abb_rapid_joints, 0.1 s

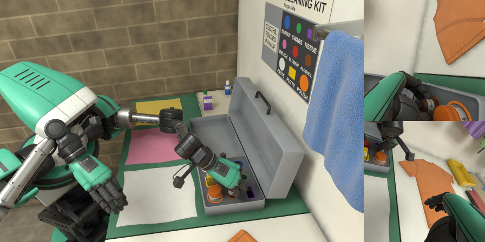R joints 122 40 -57 121 -103 112 -108, 488 -93 173, 0 0 -100, 100 0 0, 96, tips 15 -12 123, 21 106 124, 4 106 125, -13 107 122, -28 104 102. L joints 109 26 -67 76 39 -94 28, 734 173 68, 2 41 -91, -100 5 0, 20, tips 14 -28 124, 23 -61 125, 6 -64 125, -10 -43 56, -22 -42 51. Torso joints 66. Base. Camera 967 -340 707, -52 66 -55, 82 56 -10
T_ROB_R: MoveAbsJ [121.8,40.1,-57.5,120.8,-102.7,111.9,-108.0], vmax, fine, tool0;
T_ROB_R: g_MoveTo 96.0;
T_ROB_R: Set_thumb [14.9,-12.0,123.1];
T_ROB_R: Set_index [21.1,105.6,124.2];
T_ROB_R: Set_middle [3.9,106.3,125.3];
T_ROB_R: Set_ring [-12.5,106.7,121.6];
T_ROB_R: Set_little [-28.1,104.4,102.2];
T_ROB_L: MoveAbsJ [109.3,25.6,-66.6,76.0,39.4,-93.9,28.3], vmax, fine, tool0;
T_ROB_L: g_MoveTo 19.7;
T_ROB_L: Set_thumb [14.0,-27.7,124.5];
T_ROB_L: Set_index [23.4,-61.2,125.1];
T_ROB_L: Set_middle [5.6,-63.6,125.2];
T_ROB_L: Set_ring [-10.1,-43.2,55.8];
T_ROB_L: Set_little [-21.8,-41.5,50.9];
Set_torso [66.0];
Set_base [0.0,0.0,0.0];

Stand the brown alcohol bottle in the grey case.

T_ROB_L: g_MoveTo 4.8;
T_ROB_L: Set_thumb [14.5,-33.7,123.5];
T_ROB_L: Set_index [23.4,-59.2,124.6];
T_ROB_L: Set_middle [5.6,-60.1,124.2];
T_ROB_L: Set_ring [-10.3,-43.5,55.6];
T_ROB_L: Set_little [-21.3,-41.0,51.6];
